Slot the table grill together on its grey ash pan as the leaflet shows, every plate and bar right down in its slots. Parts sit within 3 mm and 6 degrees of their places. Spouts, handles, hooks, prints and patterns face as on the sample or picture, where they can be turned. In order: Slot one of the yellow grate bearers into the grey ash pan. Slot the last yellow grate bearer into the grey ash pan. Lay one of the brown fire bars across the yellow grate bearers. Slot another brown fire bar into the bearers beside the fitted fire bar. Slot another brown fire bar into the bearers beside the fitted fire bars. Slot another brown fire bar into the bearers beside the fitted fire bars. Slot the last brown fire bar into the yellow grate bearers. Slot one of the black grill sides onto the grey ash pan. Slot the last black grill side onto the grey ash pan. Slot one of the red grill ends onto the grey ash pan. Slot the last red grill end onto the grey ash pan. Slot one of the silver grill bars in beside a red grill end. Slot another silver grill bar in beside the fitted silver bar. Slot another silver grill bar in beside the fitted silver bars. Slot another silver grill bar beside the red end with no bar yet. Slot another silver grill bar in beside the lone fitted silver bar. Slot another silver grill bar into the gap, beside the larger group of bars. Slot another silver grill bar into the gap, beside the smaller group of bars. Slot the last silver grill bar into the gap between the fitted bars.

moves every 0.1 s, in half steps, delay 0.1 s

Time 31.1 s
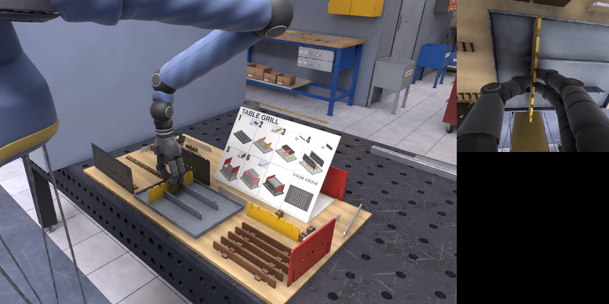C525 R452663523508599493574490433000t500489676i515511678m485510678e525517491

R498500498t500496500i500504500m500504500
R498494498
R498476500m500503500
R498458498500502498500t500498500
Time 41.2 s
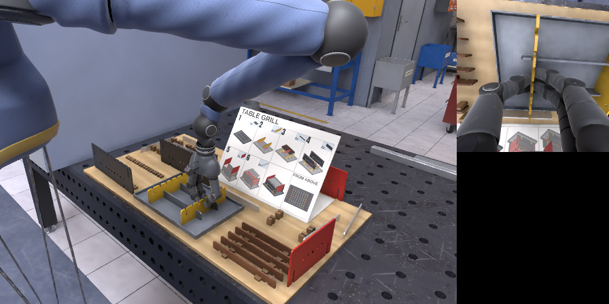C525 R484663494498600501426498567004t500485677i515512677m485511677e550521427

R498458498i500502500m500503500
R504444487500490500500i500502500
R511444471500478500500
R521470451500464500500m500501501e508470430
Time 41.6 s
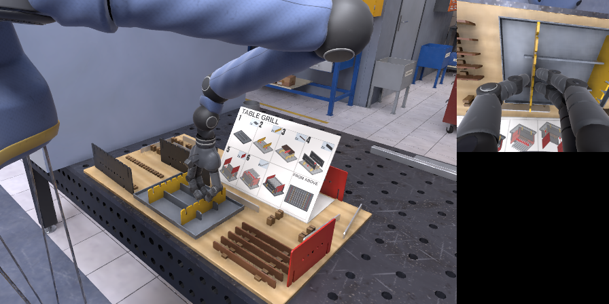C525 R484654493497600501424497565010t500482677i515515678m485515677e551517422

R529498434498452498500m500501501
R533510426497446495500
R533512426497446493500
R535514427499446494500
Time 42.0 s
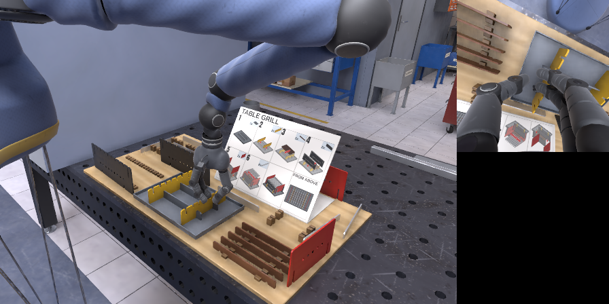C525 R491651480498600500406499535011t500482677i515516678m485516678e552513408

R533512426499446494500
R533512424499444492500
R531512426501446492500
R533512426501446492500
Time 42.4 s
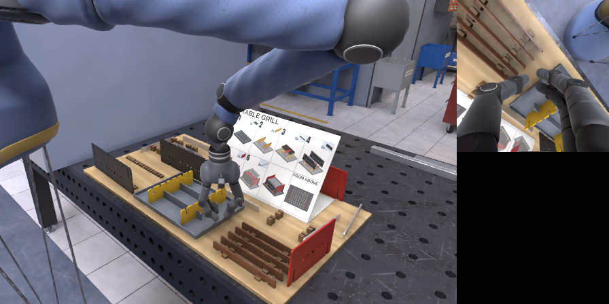C525 R499654464503600500400503493011t500482677i515516678m485516678e550512389

R533512426501446492500
R533512424503444494500
R533512426503446494500
R530510432503452496500e461476394
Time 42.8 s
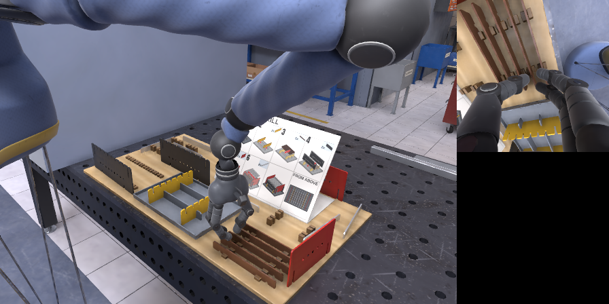C525 R506656447507600503412508453011t500482677i515516678m485516678e545508367

R525510445502458498500e465480409
R516516464502470500500e478484448
R508522479500484500500
R501520492
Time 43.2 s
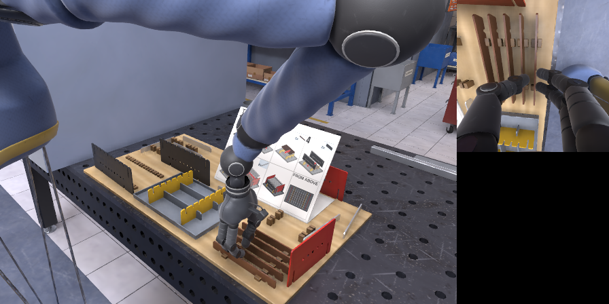C525 R512659435507599507431510429011t500482677i515516678m485516678e539504351

R500512500
R498506500
R496504497
hold
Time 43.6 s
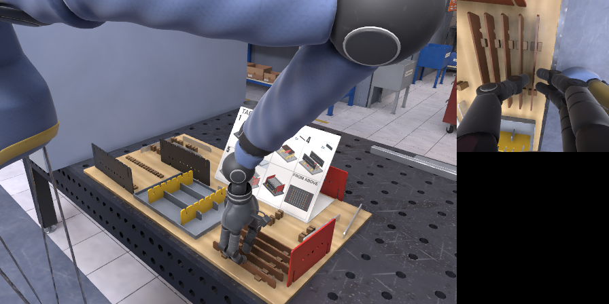C525 R513662434507600507432510427011t500482677i515516678m485516678e539505352

hold
hold
hold
R498500500
R498500502
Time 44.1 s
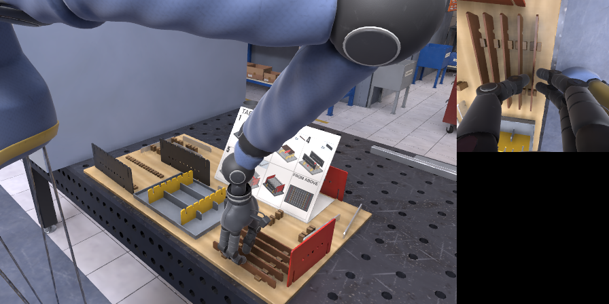C525 R513662434507600507432510427011t500482677i515516678m485516678e540505352

hold
R498500500
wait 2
R498512498500498500500
R499522496
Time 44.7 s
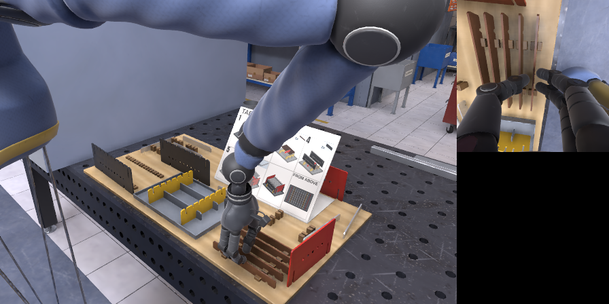C525 R513662434507600507432510427011t500482677i515516678m485516678e540505352

R499524496
R498520498500500498500
R498514500
R496508499
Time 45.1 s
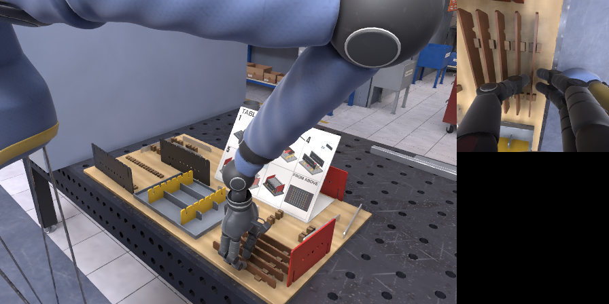C525 R513667434507599507433510426011t500482677i515516678m485516678e541506355

hold
hold
Rt500505500i500497501m500495500
R498502500i500496501m500494500
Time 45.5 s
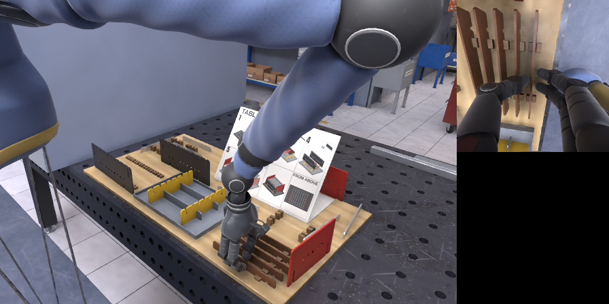C525 R513668434508599507433510426011t500482677i515516678m485516678e541506356

R498504500t500505500i500496500
Rt500506500i500494500m500494500
R496502497t500501500i500494500m500495500
R496504497t500502499i500499499m500498499
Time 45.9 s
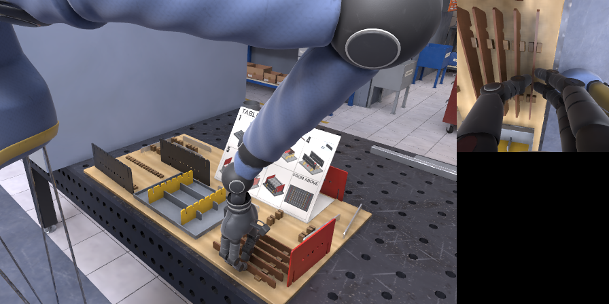C525 R513669434508599507433510426001t500487677i515511679m485511679e541506356

R498502500t500506497i500497498m500496498
Rt500511495i500495497m500494497
R498498500t500513494i500492497m500491496
R498494500
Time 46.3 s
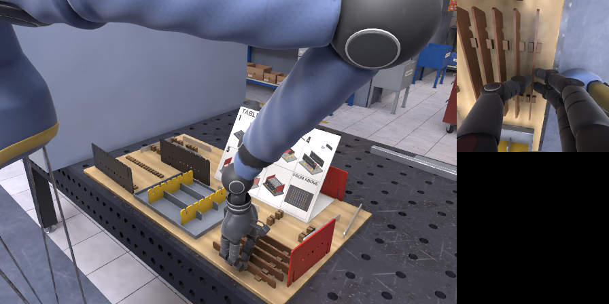C525 R513669434507599507433510426000t500488677i515511678m485510679e542507357

R496476501m500490496
R495458507
R484452532
R470454560
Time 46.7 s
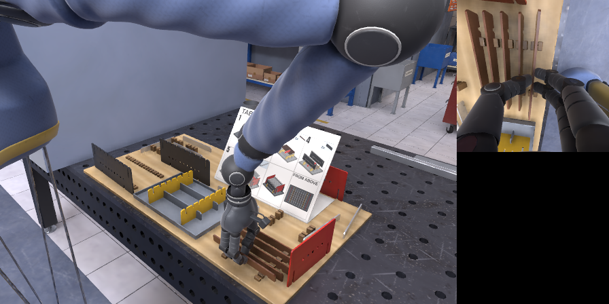C525 R512662435508599507433510426000t500489676i515511678m485510678e540505353

R462460583498498502500
R458464592495500503500
R457466596495500503500
R455468596495500503500
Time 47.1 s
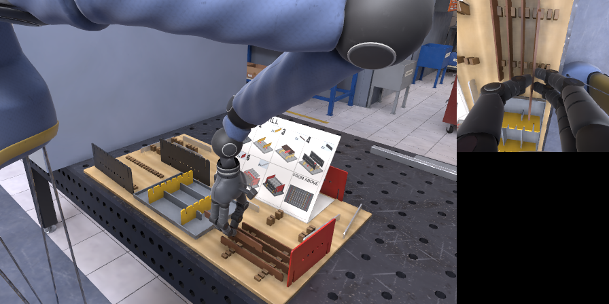C525 R504654454506600506433508426000t500489676i515511678m485510678e545509367

R454474594493500505500e525514618
R455480596493500505500i500491496e519508629
R455488598493500505500e513508630
R455494598495500505500e503508626
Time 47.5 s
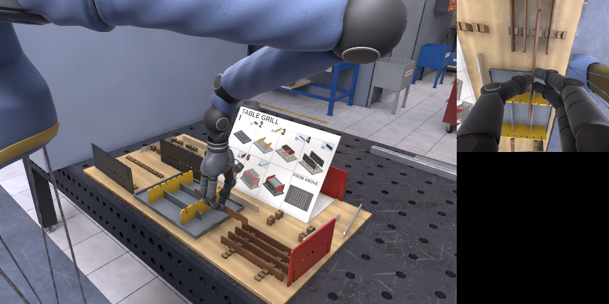C525 R495648475502600501433502426000t500489676i515510678m485510678e551513395

R453496598495500505500
R455496598495500503500
R453496598495500503500
R453496596495500503500
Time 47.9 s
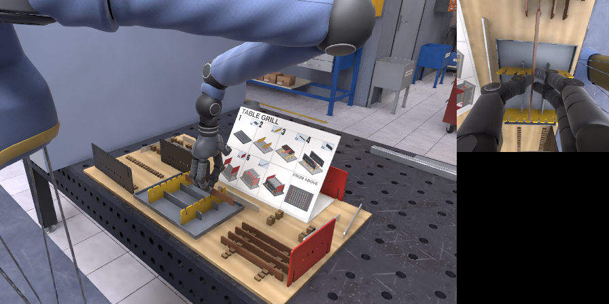C525 R486648498499600497433497426000t500489676i515510678m485510678e551515424

R459496588
R465500573e481500576
R475510551
R485518526
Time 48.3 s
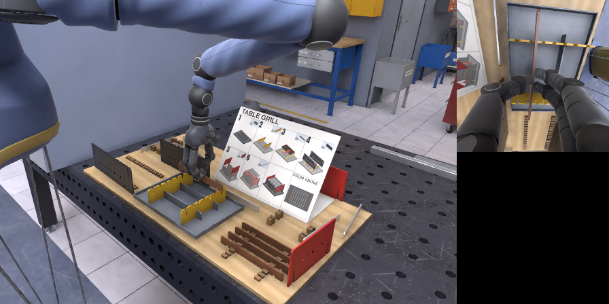C525 R478648516497600495433495426000t500489676i515510678m485510678e546517447

R492516509
R496510499
R498506498
hold
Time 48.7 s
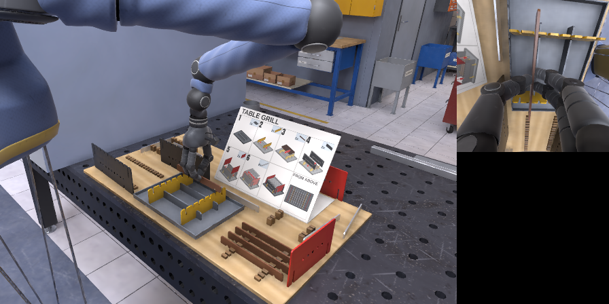C525 R476651518497600495433495426000t500489676i515510678m485510678e545519452

R498500500
hold
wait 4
R498498498
hold
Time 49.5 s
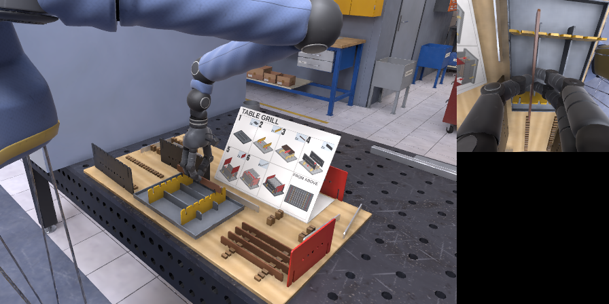C525 R477651518497600496433495426000t500489676i515510678m485510678e545519451

hold
R496500499
R496500499500500502500
R498504500
R498508500497498504500
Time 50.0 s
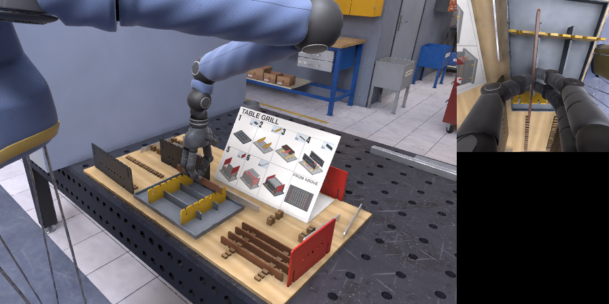C525 R477652518496600495433494426000t500489676i515510678m485510678e545519451

R496512499
R498518500
R498520498
R498518498
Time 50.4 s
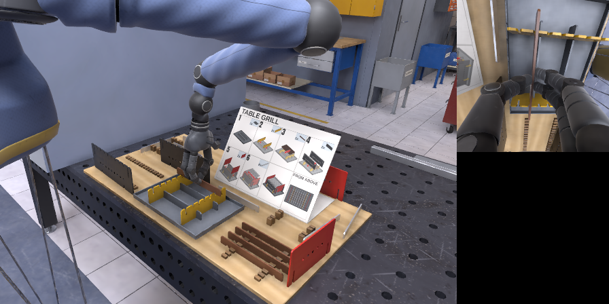C525 R477655518495600494434492426000t500489676i515510678m485510678e544521451

R498514498
hold
R496502499
hold
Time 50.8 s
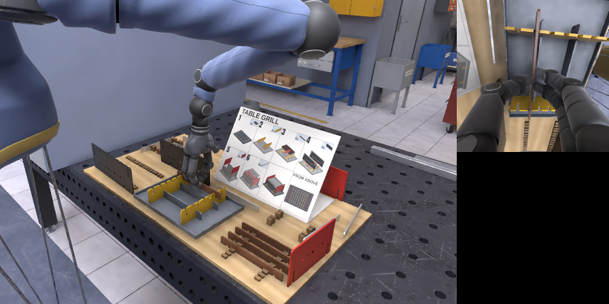C525 R477658518495600494434492426000t500489676i515510678m485510678e544523452

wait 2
Rt500505498i500496498m500495498
R498498498t500499500i500499500m500499500
Rt500498500i500501500m500502500
R498494500t500498500i500503500m500503500
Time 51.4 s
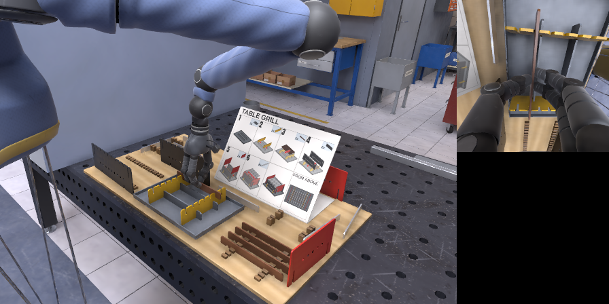C525 R477658518495600494434492426000t500488677i515511678m485510679e544523452

R498476500t500497500i500504500m500504500
R501462492t500496500i500505500m500506500e509472485
R513462472t500497500m500504500
R523470447
